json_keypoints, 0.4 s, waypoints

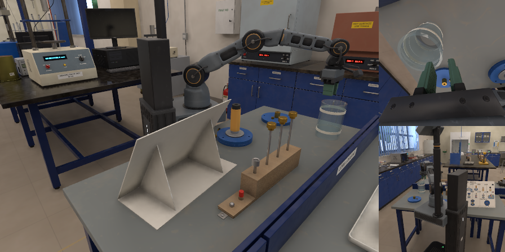R 513 -415 1047, 1 -2 -100, -97 -25 -1, 26. Base. Camera -460 -1096 1334, 36 84 -39, 91 -40 -3
{"arm": {"points": [511.1, -412.3, 1167.0, 534.8, -409.3, 1047.2, 490.5, -420.8, 1046.9]}, "base": [0.0, 0.0, 0.000]}

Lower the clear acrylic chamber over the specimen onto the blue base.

{"arm": {"points": [517.6, -421.3, 1136.3, 540.2, -416.8, 1016.3, 495.4, -426.0, 1016.3]}}
